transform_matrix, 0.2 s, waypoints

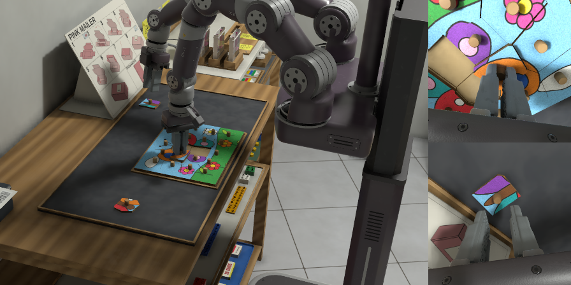R 629 -217 76, 8 16 -98, -87 50 1, 28. L 422 61 41, 1 0 -100, 73 69 1, 10. Base. Camera -156 1605 1041, 25 -82 -51, -95 -32 4
right matrix: -0.494 -0.866 0.081 0.629 -0.852 0.500 0.155 -0.217 -0.175 0.008 -0.985 0.076; gripper: 0.028
left matrix: -0.688 0.726 0.007 0.422 0.726 0.688 0.000 0.061 -0.005 0.005 -1.000 0.041; gripper: 0.010
base: 0.000 0.000 0.000

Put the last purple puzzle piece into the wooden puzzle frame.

right matrix: -0.494 -0.866 0.080 0.630 -0.852 0.500 0.156 -0.218 -0.175 0.009 -0.984 0.067
left matrix: -0.687 0.726 0.007 0.423 0.726 0.687 0.000 0.060 -0.005 0.006 -1.000 0.040; gripper: 0.000
